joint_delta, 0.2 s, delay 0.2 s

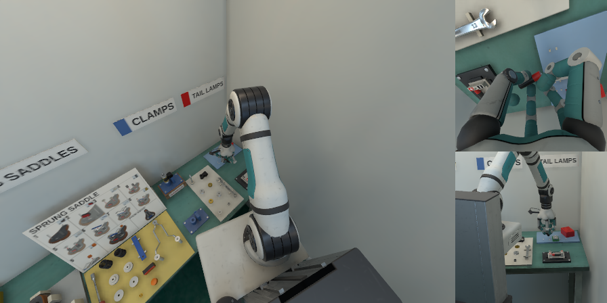R joints 8 41 105 1 34 41, 579 -72 937, 0 0 -100, 64 -76 0, 16, tips 0 -13 147, 26 -9 108, 10 14 147, -10 14 148, -26 -9 109. Torso joints 795. Base. Camera 15 156 1737, 60 -25 -76, -39 -92 0

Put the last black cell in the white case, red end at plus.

R546464572498465866496t500503499i501500500m500499500r501498499l500500500 B500500500
